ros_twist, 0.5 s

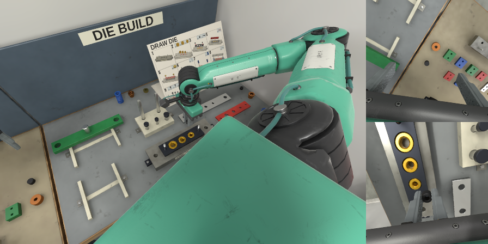R 394 -395 103, -1 0 -100, 97 -25 -1, 17. L 600 141 253, 0 0 -100, -15 99 0, 110. Base. Head -47 53. Camera 106 -56 685, 41 -44 -80, -73 -69 0

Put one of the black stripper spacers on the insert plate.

right_twist: {linear: {x: 0.005, y: 0.217, z: 0.009}, angular: {x: 0.00, y: 0.00, z: 0.00}}
right_gripper: {position: 0.000}
left_twist: {linear: {x: 0.000, y: 0.000, z: 0.000}, angular: {x: 0.00, y: 0.00, z: 0.00}}
left_gripper: {position: 0.110}
cmd_vel: {linear: {x: 0.000, y: 0.000}, angular: {z: 0.000}}
head: {pan: 0.00, tilt: 0.00}
